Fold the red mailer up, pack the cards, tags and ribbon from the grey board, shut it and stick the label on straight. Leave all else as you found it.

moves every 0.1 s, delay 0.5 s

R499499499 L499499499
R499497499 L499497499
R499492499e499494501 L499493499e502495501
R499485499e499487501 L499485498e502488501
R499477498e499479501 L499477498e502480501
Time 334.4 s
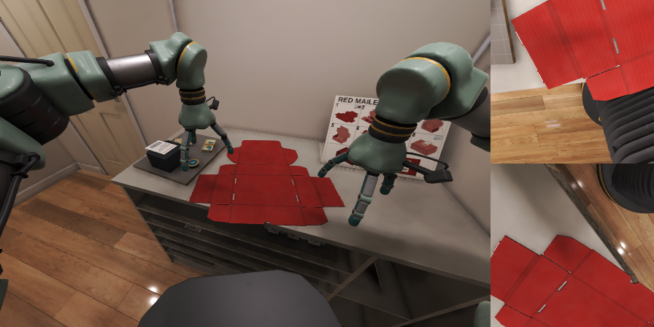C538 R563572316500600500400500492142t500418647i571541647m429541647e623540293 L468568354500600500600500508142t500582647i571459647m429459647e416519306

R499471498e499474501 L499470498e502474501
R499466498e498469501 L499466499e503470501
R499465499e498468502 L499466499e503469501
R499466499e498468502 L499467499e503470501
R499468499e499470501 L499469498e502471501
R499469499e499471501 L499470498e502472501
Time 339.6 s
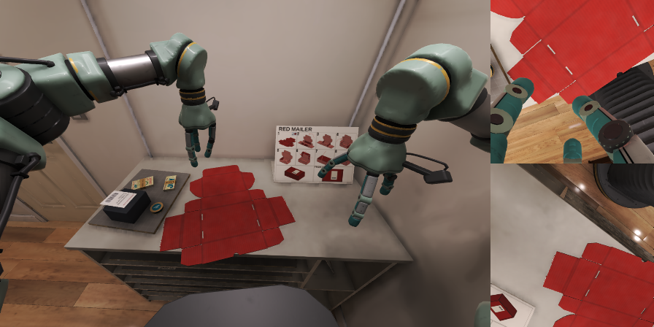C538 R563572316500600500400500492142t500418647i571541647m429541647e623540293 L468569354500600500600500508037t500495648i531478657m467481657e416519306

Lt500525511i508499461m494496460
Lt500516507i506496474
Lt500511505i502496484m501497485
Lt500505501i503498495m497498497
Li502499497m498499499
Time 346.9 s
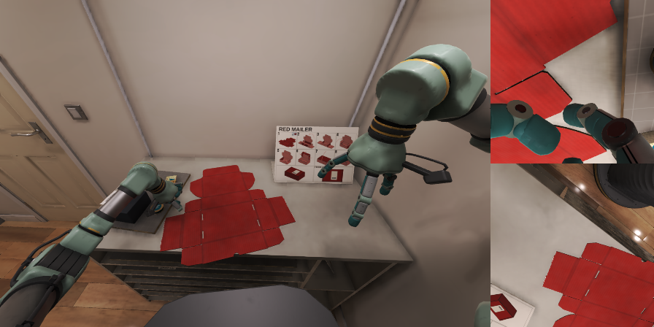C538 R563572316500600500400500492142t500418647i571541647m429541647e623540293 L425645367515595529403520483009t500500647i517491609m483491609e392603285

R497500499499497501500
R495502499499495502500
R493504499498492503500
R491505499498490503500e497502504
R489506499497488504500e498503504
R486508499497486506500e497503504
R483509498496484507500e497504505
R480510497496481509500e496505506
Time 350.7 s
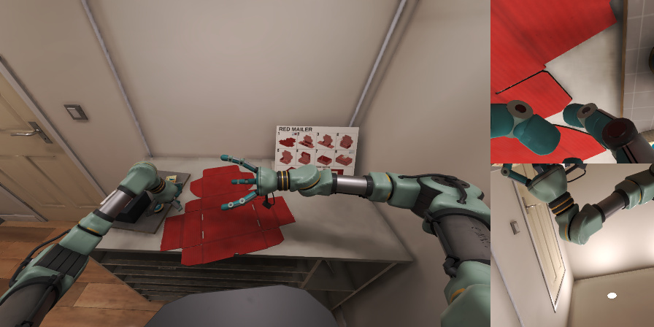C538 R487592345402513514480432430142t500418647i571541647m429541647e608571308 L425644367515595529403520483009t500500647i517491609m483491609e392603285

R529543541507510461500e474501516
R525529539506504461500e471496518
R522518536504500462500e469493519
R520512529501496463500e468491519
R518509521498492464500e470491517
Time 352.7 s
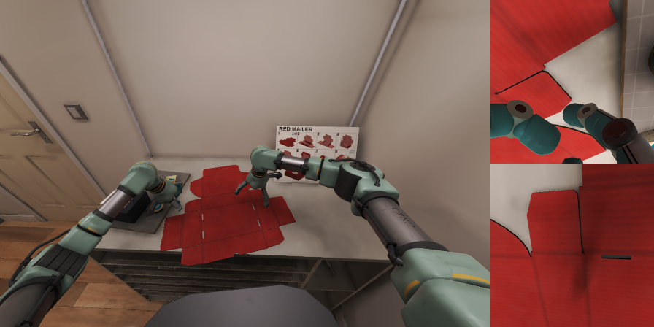C538 R509639378494597522465519408142t500418647i571541647m429541647e570573324 L425644367515595529403520483009t500500647i517491609m483491609e392603284

R480501489495485498500e468511497
R483501489495487498500e471509496
R486501490496489499500e476508496
R490501491496491499500e480506496
R493500492497493500500e484506497
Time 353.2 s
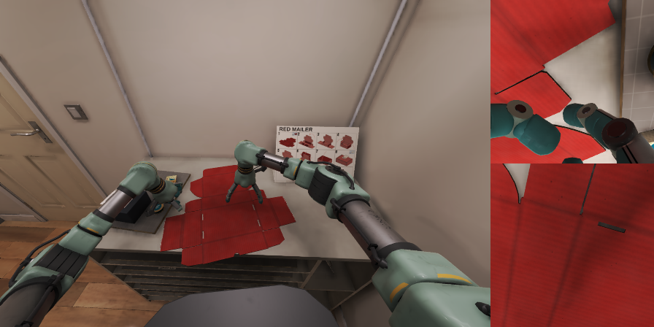C538 R498638374498600509500509400142t500418647i571541647m429541647e555577325 L425644367515595529403520483009t500500647i517491609m483491609e392603284

R496500494498495500500e488503498
hold
hold
hold
hold
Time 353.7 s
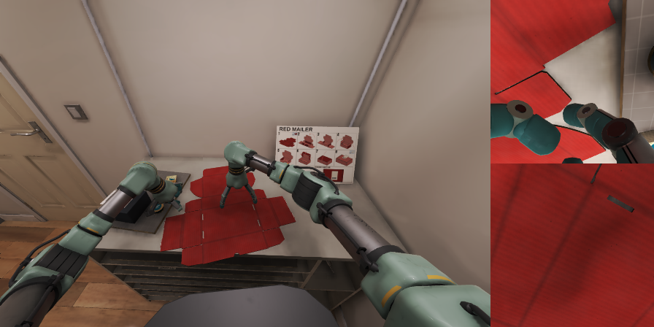C538 R491639371500600502518502402142t500418647i571541647m429541647e545581323 L425644367515595529403520483009t500500647i517491609m483491609e392603284

hold
hold
R502497497
R503497497
R503497497
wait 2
L503512493
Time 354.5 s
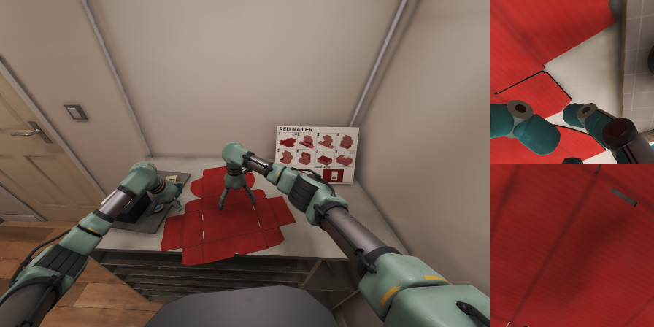C538 R489640369500600500522500403142t500418647i571541647m429541647e543582323 L425645367515595529403520483009t500500647i517491609m483491609e392603284

L505525489
L506531489
L506526493
L508516498
L512507500
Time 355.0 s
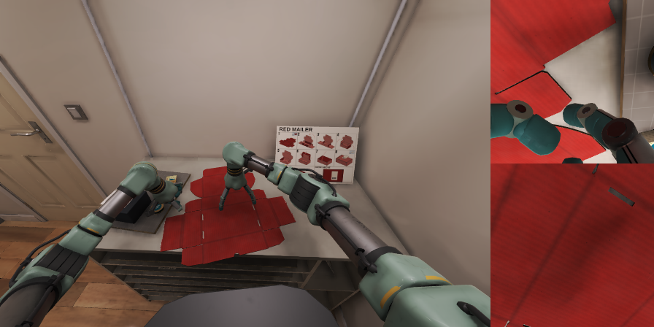C538 R490639369500600500522500403142t500418647i571541647m429541647e544582323 L425644367515595529403520483009t500500647i517491609m483491609e392603284

L519502502
L525501502
L523501502t500502501
L517499501500500499500
L503490504501502493500t500503502
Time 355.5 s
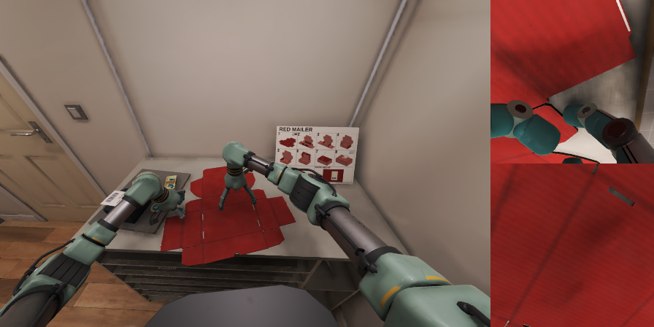C538 R490639369500600500522500403142t500418647i571541647m429541647e544582323 L427654364515594529403520483009t500500646i517491609m483491609e394608281

L491480507503504487500
L487479507503503487500
L491484504503502491500t500500499
Lt500499499
hold
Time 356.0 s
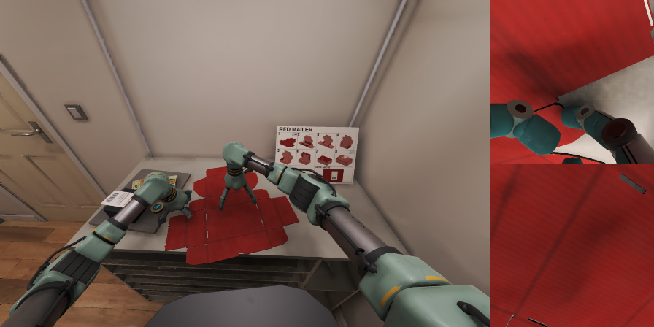C538 R490639369500600500522500403142t500418647i571541647m429541647e544582323 L434654365515594529404520483010t500498645i517491609m483491609e397609284

hold
hold
hold
R499518497
R498537497
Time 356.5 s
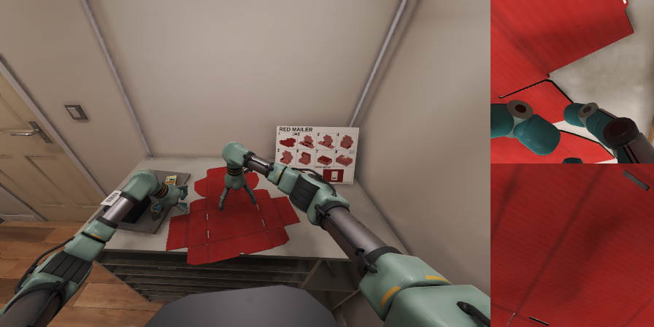C538 R490639369500600500522500403142t500418647i571541647m429541647e544582323 L431649367528591531407533487009t500500647i517491609m483491609e394607282

R499544496500501499500
R500537497 L501500499
R500525498 L499506501500501501500
R501517498 L498513503
R501512498 L498516503
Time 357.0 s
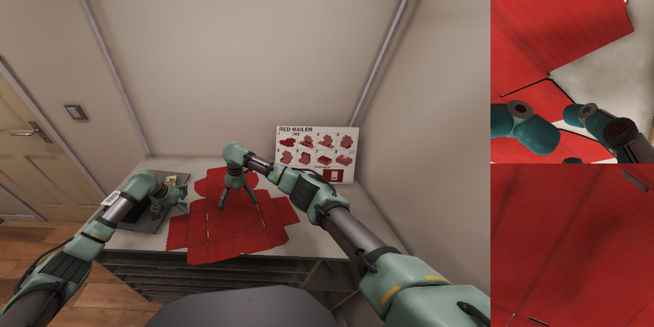C538 R490640369500600500522500403142t500418647i571541647m429541647e544582323 L431649367528591532407533487009t500500646i517491609m483491609e394607282

R502510498 L501516502
L505511501
R502510498 L510506501
L513503502t500501501
L514502502
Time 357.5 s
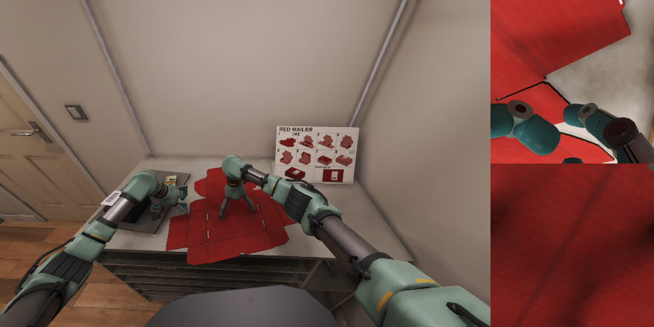C538 R489654369501600500522500402142t500418647i571541647m429541647e540589320 L431651368528591531406533488009t500500646i517491609m483491609e394607282

R502510497m501498501 L511499502t500503502
Ri499498501 L509497501
Lt500503502
hold
hold
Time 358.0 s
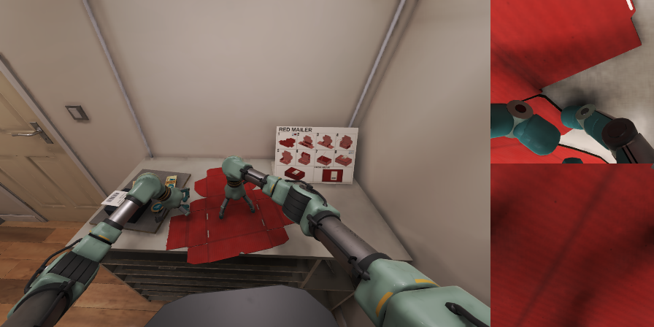C538 R489654370500600501521501402142t500418647i572542646m429542646e539590321 L432655370528591532406533488011t500498645i517491609m483491609e397609284

Ri498498501m501497501 L505500501
Lt500499500
hold
R502511497 L505499501500500498500
R502512497 L506495500501500495500t500498500
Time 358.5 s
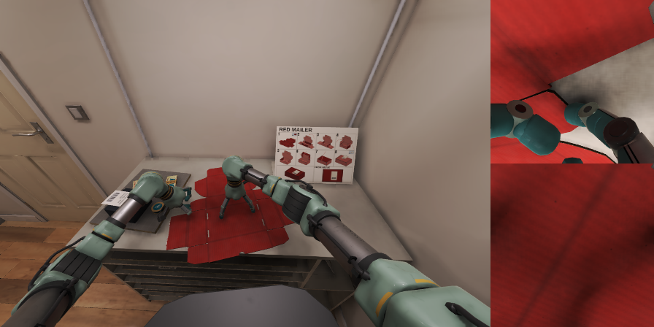C538 R489654370500600500521500402142t500418647i572542646m429542646e539590321 L434654370527591531406532488010t500502647i517491609m483491609e398609285

R502513497i498497501m501497501 L506491500502500491500
Ri498497502 L506487500502501489500t500496498
Ri497497502 L506484500502501489500t500495498
Rm501496502 L508482501502500492500t500493497
R502513497i497496502 L511480502501500494500t500492496e501499503
Rm501495502 L515479503t500491496
L520479504t500489495
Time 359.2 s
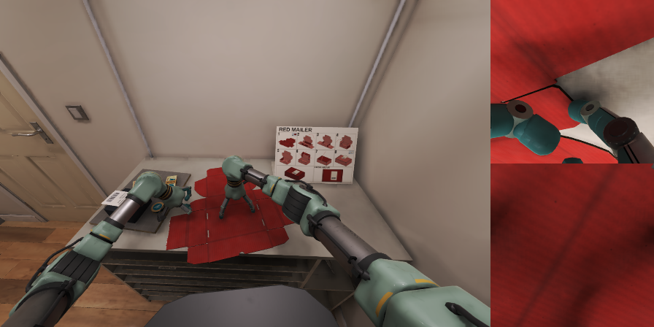C538 R489654370500600501522501402142t500418647i572542646m429542646e539590321 L435653370532589532408537488013t500506650i517491609m483491609e397609285

L525480506t500488494
L531484508t500487493
Ri496496502 L538489509t500487493
Ri496496502m501495501 L541498509500501499500t500491494
L539503508t500497498
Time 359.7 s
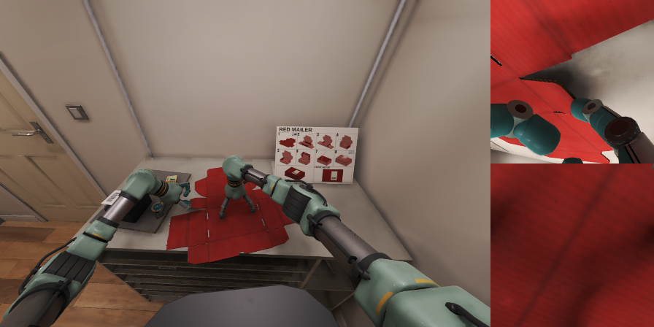C538 R489654371500600500521500402142t500418647i572542646m429542647e539590321 L436645371539586534411544489014t500507651i517491609m483491609e396608284

L536507507t500502501
Ri496495502m502495501 L535510507499500501500t500505503
L535516507499500505500t500508506
Rt500500501 L534522508498500510500t500509507
Ri496495503 L531528507498500512500t500510507
